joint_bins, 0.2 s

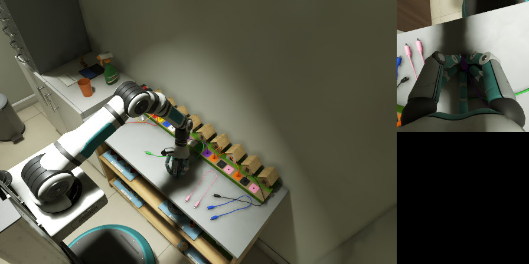R joints 2 65 82 -19 64 -18, 524 -92 24, -49 -27 -83, 73 40 -56, 28, tips 0 -22 147, 21 -6 147, 13 18 147, -13 18 146, -21 -7 147. Torso joints 774. Base. Camera 17 -603 1203, 51 39 -77, 66 -75 6

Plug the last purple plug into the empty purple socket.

128 130 127 128 128 128 46 128 128 128 128 128 128 128 128 128 128 128 128 128 128 128 128 128 128 128
